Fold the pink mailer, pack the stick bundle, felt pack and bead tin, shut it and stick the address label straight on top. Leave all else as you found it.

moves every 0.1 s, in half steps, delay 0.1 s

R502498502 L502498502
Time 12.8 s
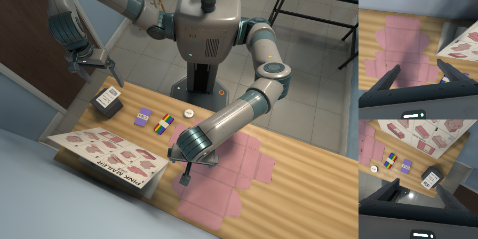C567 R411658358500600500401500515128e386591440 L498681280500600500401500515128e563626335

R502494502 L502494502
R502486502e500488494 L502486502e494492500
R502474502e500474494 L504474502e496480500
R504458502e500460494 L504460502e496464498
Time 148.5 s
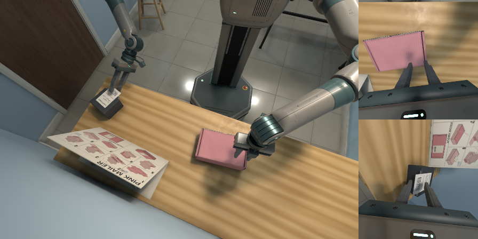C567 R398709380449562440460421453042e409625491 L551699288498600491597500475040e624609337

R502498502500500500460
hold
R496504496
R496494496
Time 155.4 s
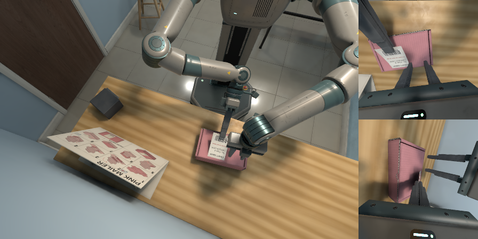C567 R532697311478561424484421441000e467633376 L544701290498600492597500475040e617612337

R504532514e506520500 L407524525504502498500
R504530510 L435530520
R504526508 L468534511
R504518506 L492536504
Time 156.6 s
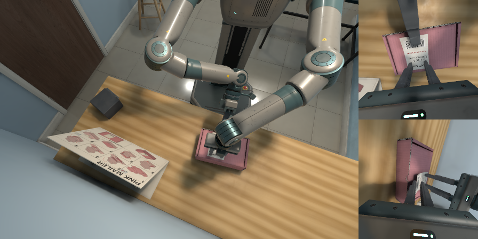C567 R533705313478561424484421441014e468638376 L527711294499600495597500474039e598621341

R509458548502500500500 L502504502
R492446566508500498500 L502494502
R464444567514500496500e441454524 L504482508
R426452556520500495500e411446546 L511484538
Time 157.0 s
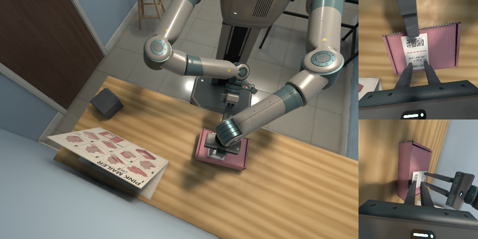C567 R534700319479562425483422440014e467635376 L527711294499600495597500474039e598621341

R399460545522500495526e388442565 L518490567
R383468537524500495500e380446581 L518510565
R379472533524500493500e379448593 L513518540
R377474529522500493500e387452599 L506518516
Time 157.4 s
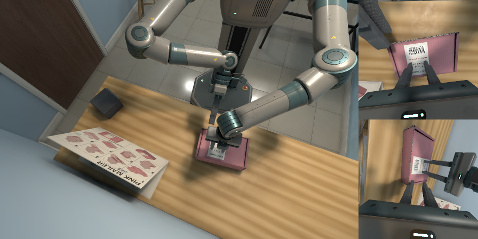C567 R519693327481572433481430431040e450626386 L529710302499600494596500474040e604617339

R377474529522500493500 L502508506
R379474529522498495500 L502494504
R387474527522498495500 L504484510
R421482520516500496500 L513484540
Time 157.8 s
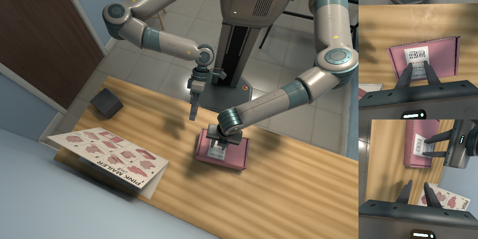C567 R498689332485580443479441422040e432618403 L529711303499600495596500474040e605617339

R460488513 L522492569e530474495
R490494506 L522510565
L517520538
R502496500500500500500 L508518514
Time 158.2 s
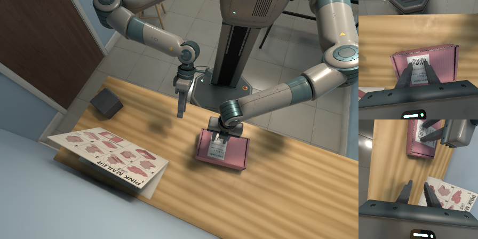C567 R488687335486585449478447418040e425616412 L531710311499600494596500474040e609613338

hold
hold
hold
hold
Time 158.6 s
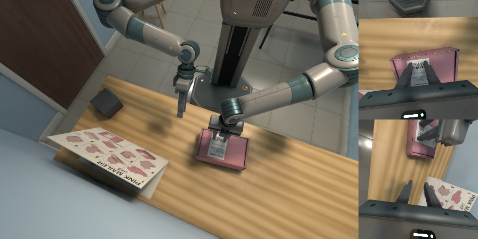C567 R488687334486585449478447418040e425616412 L532711313499600495596500474040e610614338

L506468502
L514430500
L540404493e546440499
L568406488
L594424485
